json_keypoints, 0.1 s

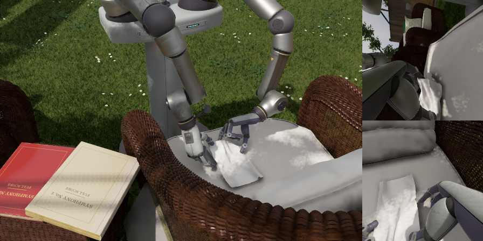R 496 -2 424, -7 62 -78, 78 -45 -43, 44, tips 16 6 137, 27 96 138, 6 36 99, -11 31 88. L 478 97 415, 52 -54 -66, 51 82 -26, 45, tips 16 -5 137, 27 -98 139, 5 -36 96, -11 -30 85. Camera 1296 -434 1307, -73 29 -62, 37 93 -1
{"right": {"points": [504.8, -76.1, 517.4, 471.0, 12.7, 437.4, 521.1, -16.0, 410.0], "thumb": [16.1, 5.7, 136.8], "index": [26.6, 96.2, 138.3], "middle": [5.5, 36.0, 98.7], "ring": [-10.9, 30.5, 88.3]}, "left": {"points": [415.1, 161.1, 494.4, 494.6, 123.3, 406.5, 461.1, 69.9, 423.5], "thumb": [16.3, -5.2, 137.1], "index": [26.8, -98.4, 138.9], "middle": [5.5, -35.6, 96.0], "ring": [-10.9, -30.4, 85.3]}}

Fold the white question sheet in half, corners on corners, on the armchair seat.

{"right": {"points": [506.3, -76.3, 514.8, 470.8, 12.2, 435.2, 521.5, -15.9, 407.3], "thumb": [15.9, 5.4, 136.8], "index": [26.5, 96.7, 138.2], "middle": [5.5, 36.0, 98.9], "ring": [-10.8, 30.6, 88.4]}, "left": {"points": [415.2, 161.1, 494.4, 494.7, 123.4, 406.4, 461.0, 69.8, 423.5], "thumb": [17.6, -4.6, 137.1], "index": [26.6, -98.4, 138.9], "middle": [5.5, -35.3, 96.7], "ring": [-10.9, -30.4, 85.1]}}
